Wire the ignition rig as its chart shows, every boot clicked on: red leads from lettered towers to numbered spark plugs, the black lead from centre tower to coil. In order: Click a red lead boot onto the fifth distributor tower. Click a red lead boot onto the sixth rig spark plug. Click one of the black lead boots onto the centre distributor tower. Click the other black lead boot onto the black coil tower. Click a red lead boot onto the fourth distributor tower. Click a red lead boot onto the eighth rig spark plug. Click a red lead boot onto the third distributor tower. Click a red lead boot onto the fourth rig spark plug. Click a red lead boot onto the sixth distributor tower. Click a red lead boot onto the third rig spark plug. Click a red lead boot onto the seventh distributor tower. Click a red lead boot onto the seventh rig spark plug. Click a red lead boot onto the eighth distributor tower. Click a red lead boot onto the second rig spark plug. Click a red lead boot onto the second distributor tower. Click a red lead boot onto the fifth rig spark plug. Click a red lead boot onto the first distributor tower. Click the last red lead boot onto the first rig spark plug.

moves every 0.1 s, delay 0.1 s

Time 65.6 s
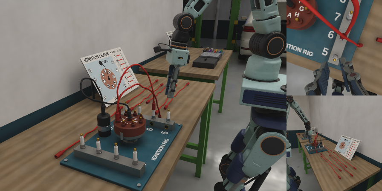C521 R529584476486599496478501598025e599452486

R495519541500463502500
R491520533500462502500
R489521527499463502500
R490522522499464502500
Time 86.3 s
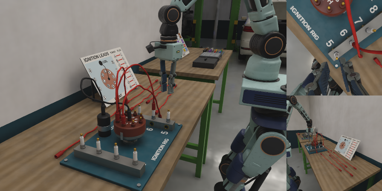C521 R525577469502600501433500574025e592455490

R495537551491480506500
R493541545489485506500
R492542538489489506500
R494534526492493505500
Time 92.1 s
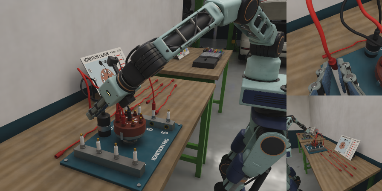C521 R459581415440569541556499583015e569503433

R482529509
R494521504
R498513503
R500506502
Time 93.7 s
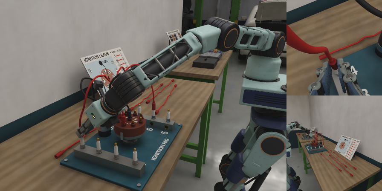C521 R450600420441570541557500582015e561521435

R500513500499500498500
hold
R500507500
R500504500
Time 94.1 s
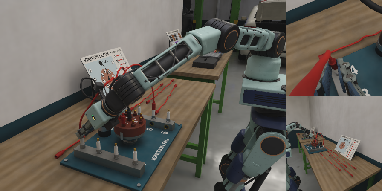C521 R450601420441570541557500582015e561522435

R500501500
R500499500
R500498500
hold
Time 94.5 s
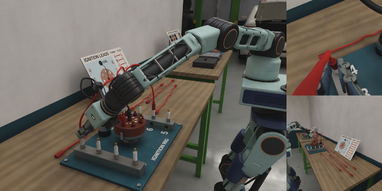C521 R450601420442571541557500582015e561521435

hold
R500498500500500500514
R500498500500500500509
hold
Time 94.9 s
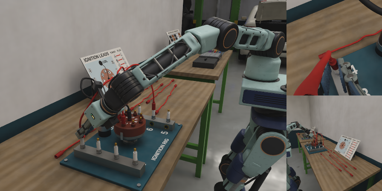C521 R450600420442571540557500582022e560521436

hold
R501500499
R503497498
R508492495
R512486493
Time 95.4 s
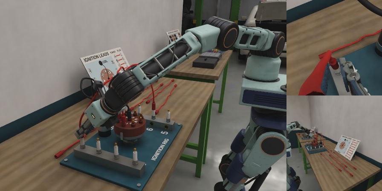C521 R450600420442571540557500582024e561520435

R520479491499501499500
R530474492499502497500
R541472498497505495500
R549474509494509492500
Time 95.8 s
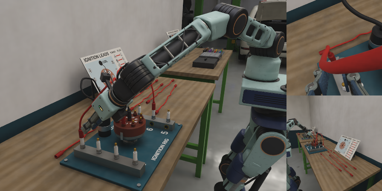C521 R459592416444572540558500581024e567508433

R554477520492511490500
R556481527491512488500
R554485531490513488500
R550487537489515488500
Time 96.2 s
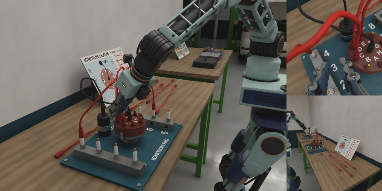C521 R482582423459583538569501572024e576485440

R548490541488515488500
R547491545487515488500
R544492547486515489500
R540494549486515490500
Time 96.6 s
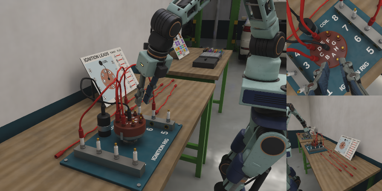C521 R500577437477592530581501559024e584467457

R538495552485516490500
R534496552484516491500
R527498554482516492500
R518501556481517493500
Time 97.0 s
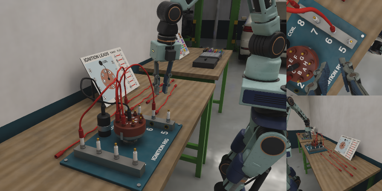C521 R520574461495600509593501536024e593455476

R504505556480518494500
R488509553479518495500
R475512549480517497500
R465514544481516499500
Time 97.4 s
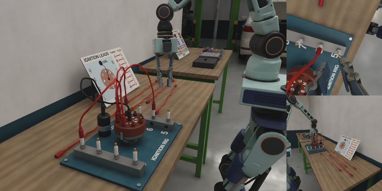C521 R523576484502598479599500511024e591455492

R468512533484513500500
R476509521489509501500
R487505510495505501500
R495502504
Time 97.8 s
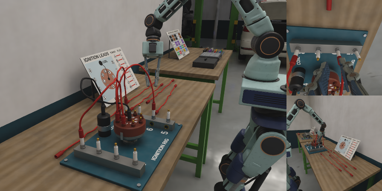C521 R510581499497590456600499492024e578464505

R499500500
R500499500500500501500
R500500500
R500500500500500500500
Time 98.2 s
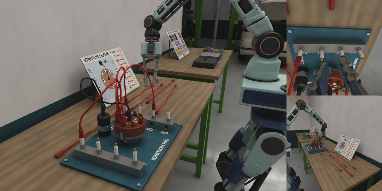C521 R509581500495589455599500490024e577465507

B500497500
B501491500
B502482500
B502476500
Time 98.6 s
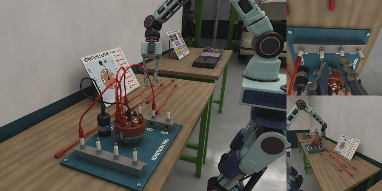C521 R509582501495589455599500490024e577465508

B502474500
B502478500
B501485500
hold
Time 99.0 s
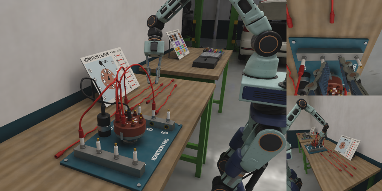C521 R513581511495589455599500490024e581465518

hold
hold
hold
hold
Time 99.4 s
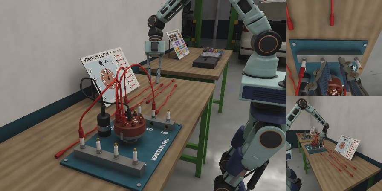C521 R513581512495589455599500490024e581465519

hold
hold
R501502503499501500500
R503506506498502500500
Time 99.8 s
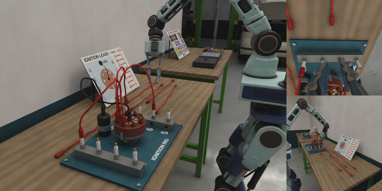C521 R513581512495589455599500490024e581465519

R506511512496503500500
R509517518494505501500
R514526529491507502500
R518533536489510502500
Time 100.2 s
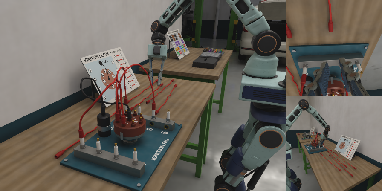C521 R516587519491585449599500484024e580467524

R520540541487512503500
R518542538488511504500
R513539524490509503500
R506534509494506502500
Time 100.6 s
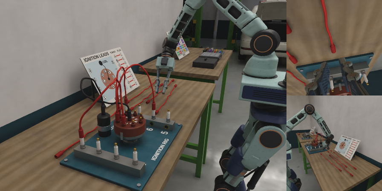C521 R525605535479574436595500468024e578478544

R500524497497503501500
R498515493
R498507495501501500500
hold
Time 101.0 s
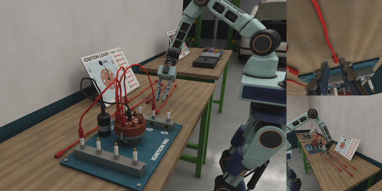C521 R525614534475570434593499464024e576488552

R500500500
R500500500
R500500498
R497501492
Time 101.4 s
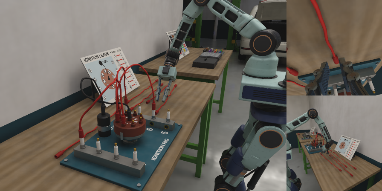C521 R525614533475571434593500464024e576488552

R494503484
R491508475500501500500
R490512471
R492516477501501500500
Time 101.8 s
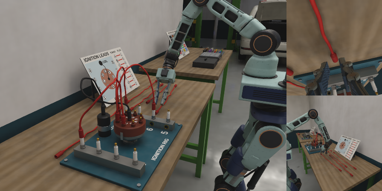C521 R522616525474571434593500463024e574488550

R495518484
R497515492
R498510496
hold
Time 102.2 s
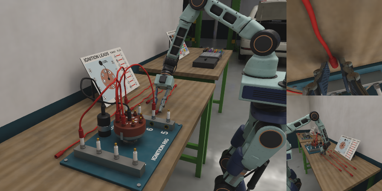C521 R519623519474571435593500463024e571492549

hold
R500500500500500500476
hold
hold
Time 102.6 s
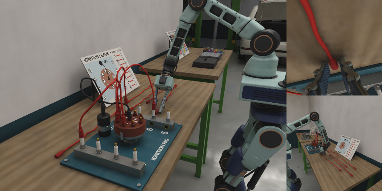C521 R520624519474571435593500463021e570493550

hold
hold
hold
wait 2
R500496500
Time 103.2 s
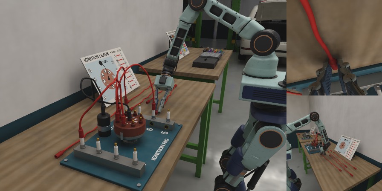C521 R520624519474571435593500463015e570493550

R500489500
R500478498500499500500
R501468495499498500500
R504456486498494500500
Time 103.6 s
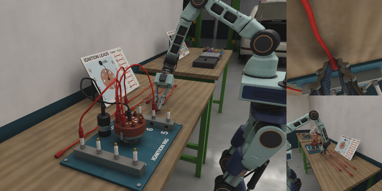C521 R520619519474571435593500463015e572489548

R508447476497488501500
R513448468502481500500
R516455466508475498500
R517464468515472498500
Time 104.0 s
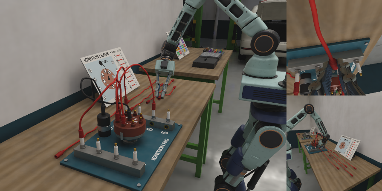C521 R523598510484571432598501478015e578475538

R517474473521471499500
R516480476525472502500
R513483478526473505500
R511485479526473509500
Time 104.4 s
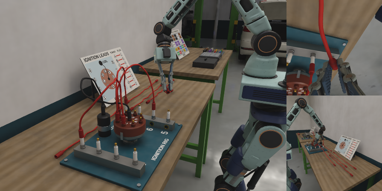C521 R530586498509588454598500520015e585462517

R507487480526475511500
R504487477526475514500
R500487474525476517500
R493486471523478519500
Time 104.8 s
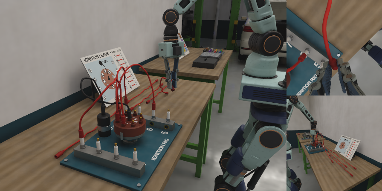C521 R533580489504600494583500555015e598454500

R486485468522480521500
R477486464520481523500
R468486460519481525500
R459490460516482524500
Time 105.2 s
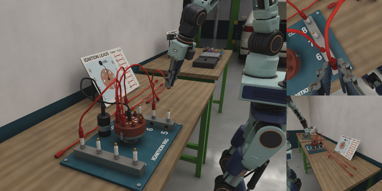C521 R527573476471593523562500578015e608451489

R451495463512481522500
R444503473507479517500
R440511482504477512500
R446521493501478506500
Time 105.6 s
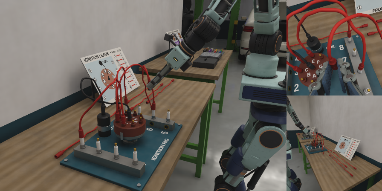C521 R507571460438574526537499593015e603457475

R455528500500480502500
R471529504500487501500
R487529504500494500500
R495522502500497500500
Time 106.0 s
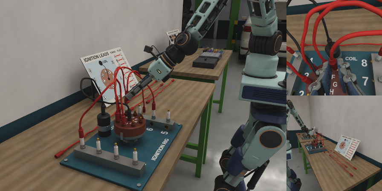C521 R488582458430571508511500599015e592465469

R497514502
R499507502
hold
hold
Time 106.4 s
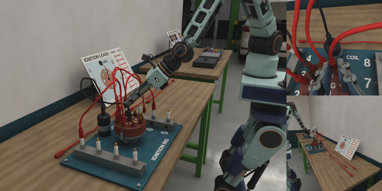C521 R487589458429571506508500600015e586468470

hold
R500505501
R500510501
R500513501
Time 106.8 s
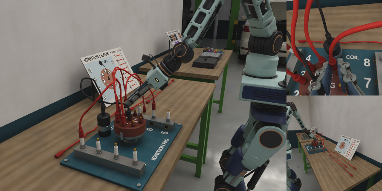C521 R487589458429571506508500600015e585468470

R500512500
R500513501e493507496
R500514501
R500513501
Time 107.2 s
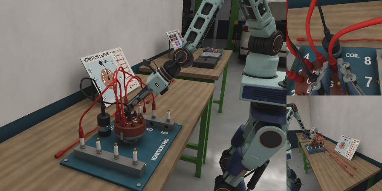C521 R487594458429570506508500600015e582471470

R500513501
R500511501
hold
R500507501
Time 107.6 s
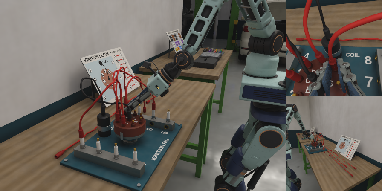C521 R487595458428569506508500600015e581472470

R500504501
R500501501
R500499501
R500498501
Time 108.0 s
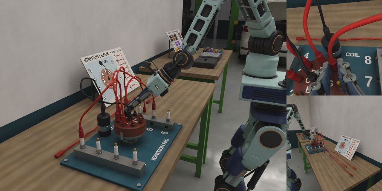C521 R487595458429570506508500600015e582471470

hold
hold
R500499501500501500515
R500499501500501500510
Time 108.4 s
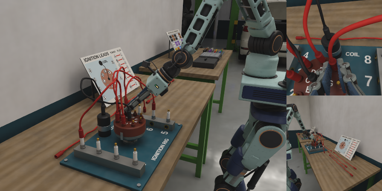C521 R487595458430571506508500600015e582471470

R500500500500500500500
R500500500
R502499500
R505496500
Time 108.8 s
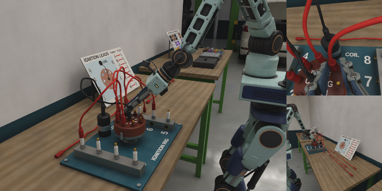C521 R487594459429571506509500600025e582471470

R510491499
R516484499500501500500
R520479501500506501500e527485493
R524474506501515503500e533487487
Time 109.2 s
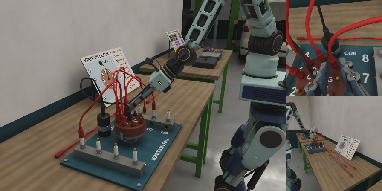C521 R491590458429571506509500600025e586467471

R522476511501525504500
R515484518502533504500
R511489521501536501500
R512490522499534497500
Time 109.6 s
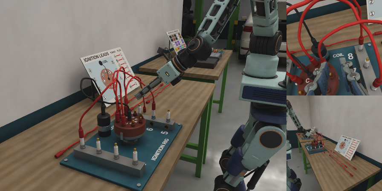C521 R500580463431566530541501591025e596464465

R515488518495519490500
R518487509489496483500
R519486504486480480500
R518487502488475481500
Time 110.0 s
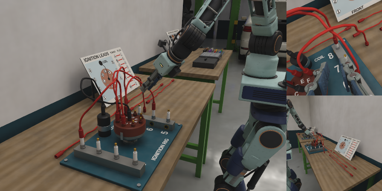C521 R506575470451577540562499578025e596460474

R516489501491473482500
R516490505494472483500
R518490511495472483500
R518495520497470485500
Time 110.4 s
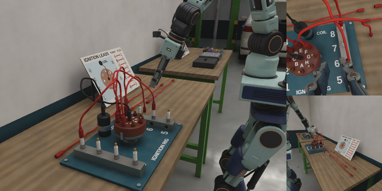C521 R513571470462591514533499594025e603453493

R514501529499467489500
R507510539500465494500
R499517545500463498500
R493524547499463502500
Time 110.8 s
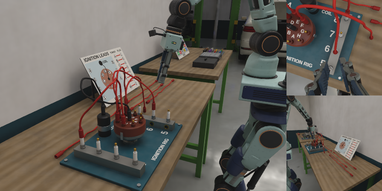C521 R520570483478597496481500598025e605451504

R488528547498464504500
R484530547497464506500
R482532546495465506500
R481534545494465506500
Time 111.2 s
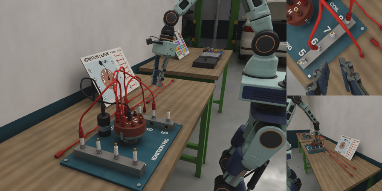C521 R516582502480596481433501574025e596457522

R480534543493466505500
R481534539493468504500
R482534535493471503500
R487527523494480503500
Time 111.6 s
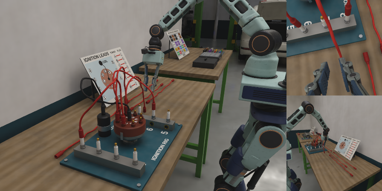C521 R507597521488592462405501532025e585478551

R493517511497490502500
R498507502500497501500
hold
hold
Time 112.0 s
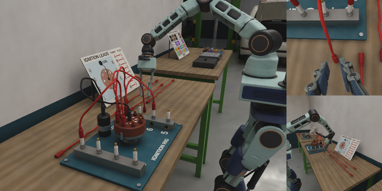C521 R504605528495589455401500512025e580492559

hold
R500507500501500500500
R499516500
R499526498502499500500
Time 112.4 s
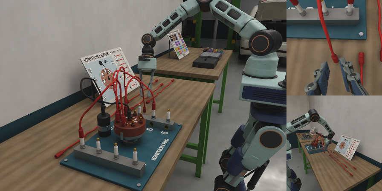C521 R504606528494589456401500513025e579492559

R499531496503499500500
R499528491
R498520488
R499513490
